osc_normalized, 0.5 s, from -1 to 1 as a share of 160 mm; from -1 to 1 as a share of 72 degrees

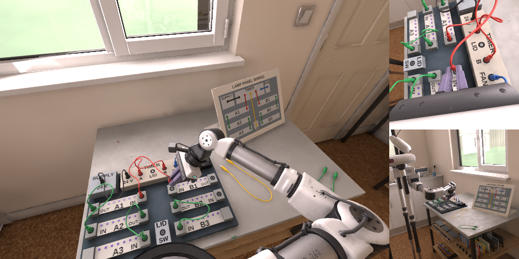R 587 -39 88, 0 62 -79, 100 0 0, 11. Base. Camera 249 -23 656, 70 -20 -69, -28 -96 0

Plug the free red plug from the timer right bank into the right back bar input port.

[0.000, 0.001, -0.016, 0.000, 0.000, 0.000, 1.00, 0.000, 0.000, 0.000]
